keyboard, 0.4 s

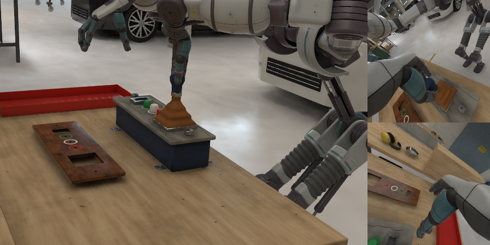R -241 315 1737, 0 100 0, -96 0 -30, 119, tips 21 -14 152, 30 130 154, 6 130 155. L 6 348 1512, -2 100 0, -4 0 -100, 53, tips 21 -21 153, 30 -95 155, 6 -94 155. Base. Camera 606, 2 31 95, 100 -6 0

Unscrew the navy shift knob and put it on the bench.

L> a2 s2 e47 x1
